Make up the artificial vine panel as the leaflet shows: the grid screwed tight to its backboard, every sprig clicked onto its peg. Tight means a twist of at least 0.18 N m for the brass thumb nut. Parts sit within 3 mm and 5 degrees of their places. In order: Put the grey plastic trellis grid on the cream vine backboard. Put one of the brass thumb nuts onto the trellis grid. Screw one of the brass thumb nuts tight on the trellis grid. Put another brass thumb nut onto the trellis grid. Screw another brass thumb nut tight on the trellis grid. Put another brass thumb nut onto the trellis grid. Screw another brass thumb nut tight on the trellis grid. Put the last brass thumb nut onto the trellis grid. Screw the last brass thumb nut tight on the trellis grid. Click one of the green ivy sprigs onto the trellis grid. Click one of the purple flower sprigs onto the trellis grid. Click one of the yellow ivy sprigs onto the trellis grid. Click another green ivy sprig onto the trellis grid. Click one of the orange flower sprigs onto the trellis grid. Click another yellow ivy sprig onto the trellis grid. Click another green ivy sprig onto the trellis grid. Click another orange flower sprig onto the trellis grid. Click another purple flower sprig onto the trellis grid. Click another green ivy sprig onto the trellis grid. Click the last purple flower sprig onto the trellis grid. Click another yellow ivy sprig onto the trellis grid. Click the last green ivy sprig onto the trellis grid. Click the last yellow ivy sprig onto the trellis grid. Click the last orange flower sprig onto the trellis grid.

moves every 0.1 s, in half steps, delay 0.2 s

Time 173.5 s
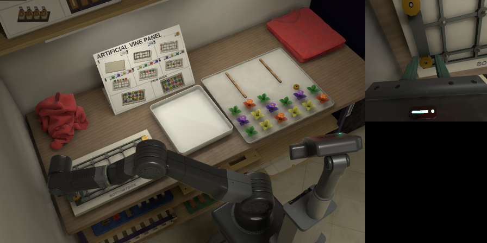C552 R374867446500600500594500534035e460776431

R503498499500394500500
R503498499500394500500
R502496501500394500500
R502496501500394500500
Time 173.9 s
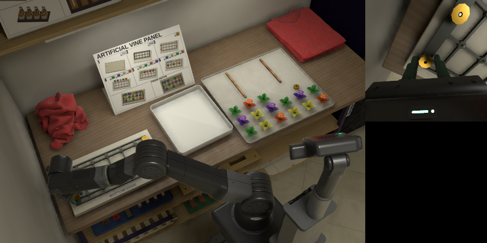C552 R374868446500600500533500594035e460775431

R503498499500394500500
R503498499500394500500
R503498499500394500500
R502498501500394500500
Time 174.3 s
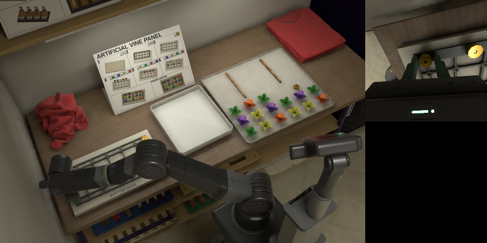C552 R374867446500600500457500590035e460775431

R503498499500394500500
R503498499500396500500
R503498499500396500500
R502498501500394500500
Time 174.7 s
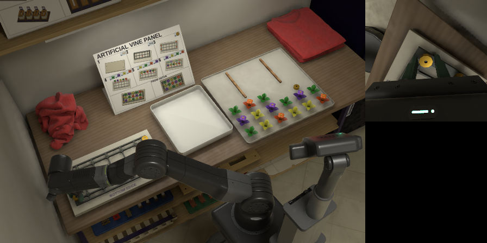C552 R374867446500600500406500533035e460776431

R503498499500394500500
R503498499500394500500
R503498499500402500500
R502498501500438500500
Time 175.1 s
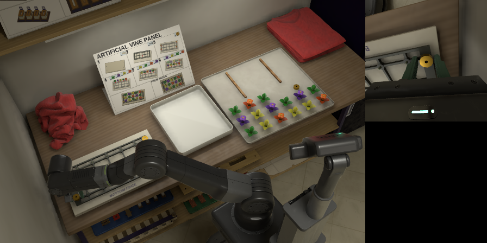C552 R374867446501600500410500457035e459776431

R503498499500476500500
hold
R503498499499500502484
hold
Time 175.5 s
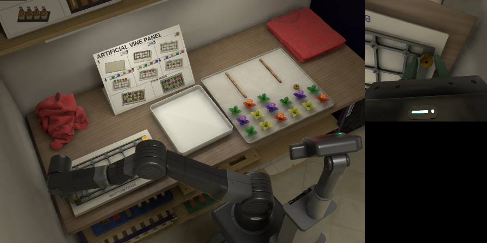C552 R374867446501600500432501426035e459776431

hold
hold
hold
hold
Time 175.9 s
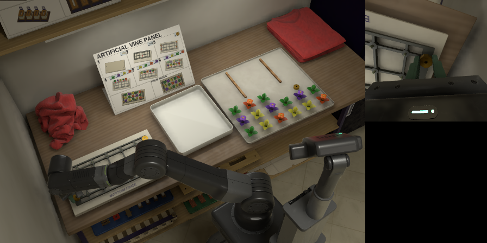C552 R374867445500600500432500426025e459776431

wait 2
R504498502502544501500
R504498502502588501500
R504498502500606500500
R504498502500608500500
R504498502500608500500
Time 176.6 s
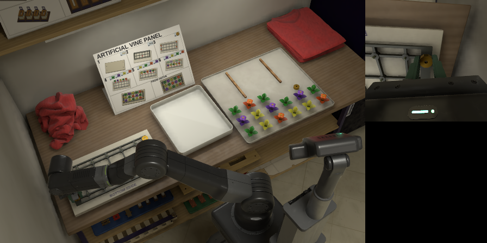C552 R374868445500600500413500451025e460775431

R502498501500608500500
R502498501500608500500
R502498501500606500500
R502498501500606500500
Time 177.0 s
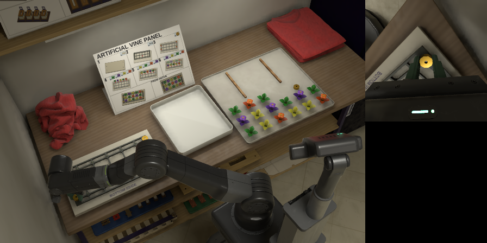C552 R374868445500600500404500527025e460775431

R502498501500608500500
R502498501500608500500
R502496501500608500500
R502496501500608500500
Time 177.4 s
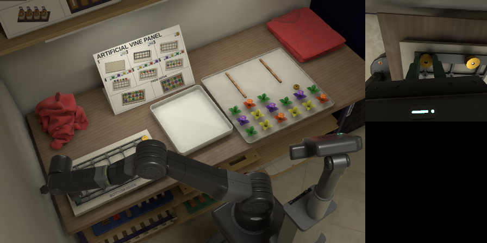C552 R374868445500600500451500587025e460775431

R502496501500608500500
R502496501500608500500
R501496503500608500500
R501496503502608501500
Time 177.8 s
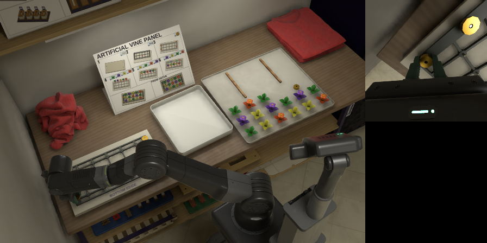C552 R374868445500600500527500596025e460776431

R503496503502608501500
R503496503500608500500
R503496503500600500514
R503496503502564501510
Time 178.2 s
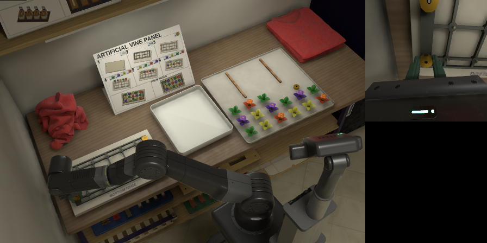C552 R374868445500600500588500548025e460776430

hold
hold
hold
hold
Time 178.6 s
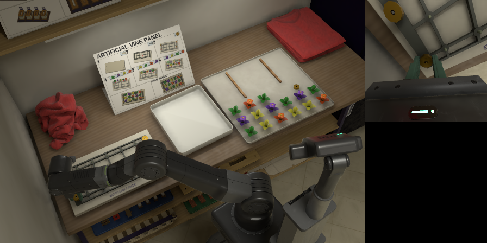C552 R374868445500600500600500503029e460775431

R501498498500494500500
R501498498500458500500
R503498499500416500500
R503498499500398500500
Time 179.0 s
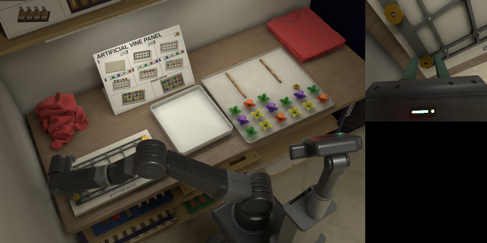C552 R374867446500600500600500504035e460776431

R503498499500394500500
R503498499500394500500
R503498499500394500500
R503498499500394500500
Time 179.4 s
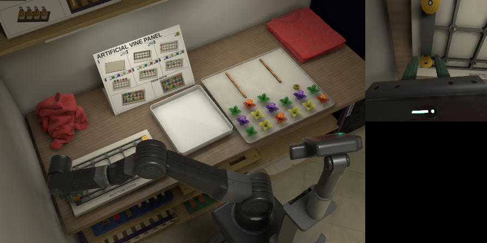C552 R374867446500600500575500567035e460776431

R502498501500394500500
R502498501500394500500
R503498499500394500500
R503498499500394500500
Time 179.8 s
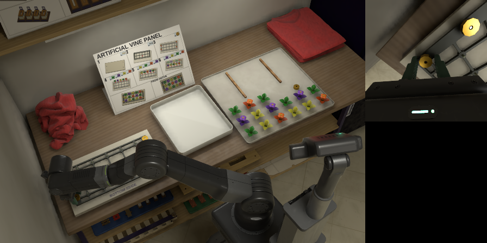C552 R374868446500600500505500600035e460775431

R503498499500394500500
R502498501500396500500
R503498499500396500500
R504498500500394500500
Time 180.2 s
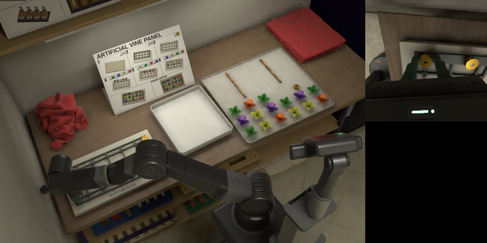C552 R374868446500600500433500574035e459776431

R504498500500394500500
R502496501500394500500
R503496499500394500500
R503498499500394500500
